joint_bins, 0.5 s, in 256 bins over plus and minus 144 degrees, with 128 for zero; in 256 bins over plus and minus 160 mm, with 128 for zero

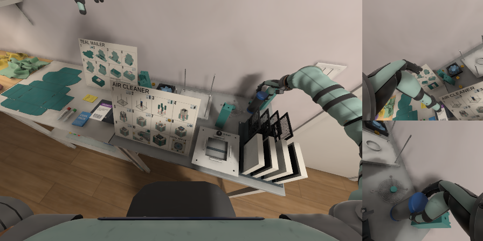R joints 43 66 -34 75 92 -62 14, 578 -423 160, 0 0 -100, 97 23 0, 48, tips 13 9 104, 18 69 105, 4 69 106. L joints 114 71 -69 92 124 -107 81, 515 220 533, 0 0 -100, -100 0 0, 81, tips 13 10 103, 18 -89 104, 3 -90 105. Torso joints 306. Base. Head 0 52. Camera 101 -1 620, 57 0 -82, 0 -100 0

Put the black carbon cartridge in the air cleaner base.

136 119 122 132 117 123 146 103 128 128 128 128 128 128 128 128 128 128 128 128 128 128 128 128 255 128 128 128 128 128 128 128 128 128 128 128 128 128 128 128
